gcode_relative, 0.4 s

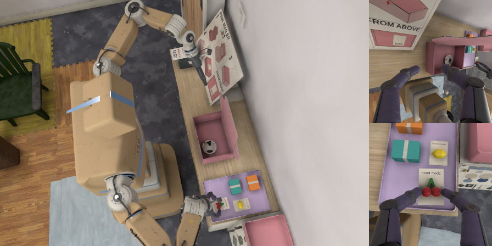R 414 -337 67, 51 2 -86, 3 -100 -1, 35, tips 0 -24 146, 0 28 147. L 477 230 229, 23 -51 -83, 7 -84 54, 39, tips 0 28 146, 0 -28 147. Base. Camera 298 -492 1506, 3 38 -92, 98 -20 -5

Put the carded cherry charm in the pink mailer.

T1 G91 G1 X-4.8 Y78.0 Z48.2 A0.2 B0.3 C6.5 S20.3
T1 M100 (thumb) 0.0 1.0 0.1
T1 M100 (index) 0.0 -1.9 -0.1
T2 G91 G1 X-0.3 Y0.1 Z-0.4 A0.0 B0.0 C0.0 S38.9
